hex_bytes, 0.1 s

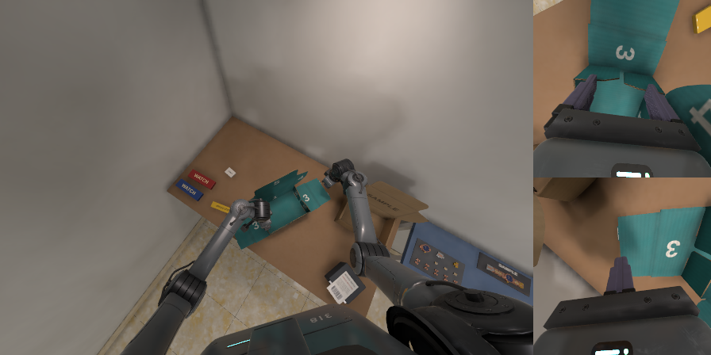R 318 896 308, 0 100 0, -81 0 -58, 0. L -21 885 129, 0 100 0, -48 0 88, 85. Base. Camera 969, 0 93 36, 100 0 0

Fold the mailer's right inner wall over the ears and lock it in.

7F07AB85D800808860FF6800800800800800800164800800800
